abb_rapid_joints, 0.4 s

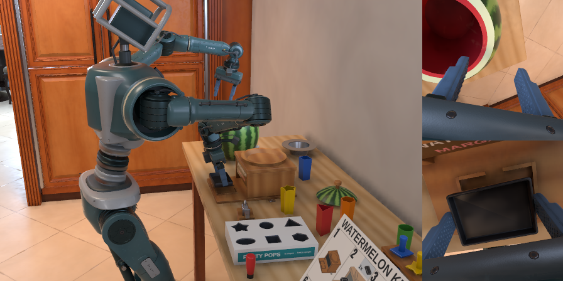R joints 86 8 -115 107 -115 73 -61, 369 7 55, 23 -5 -97, -22 -98 0, 99. L joints 116 34 -128 62 -67 94 64, 545 347 274, -18 18 -97, -68 68 26, 60. Torso joints 434. Base. Camera -338 -1420 750, 40 86 -33, 91 -42 -1
T_ROB_R: MoveAbsJ [85.7,8.3,-114.7,106.6,-114.9,73.0,-61.3], vmax, fine, tool0;
T_ROB_R: g_MoveTo 99.2;
T_ROB_L: MoveAbsJ [115.6,33.8,-128.3,61.9,-66.6,94.3,63.9], vmax, fine, tool0;
T_ROB_L: g_MoveTo 60.4;
Set_torso [433.9];
Set_base [0.0,0.0,0.0];

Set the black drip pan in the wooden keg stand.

T_ROB_R: MoveAbsJ [85.9,9.7,-114.9,107.7,-115.0,73.3,-59.9], vmax, fine, tool0;
T_ROB_R: g_MoveTo 95.6;
Set_base [0.1,0.0,0.0];
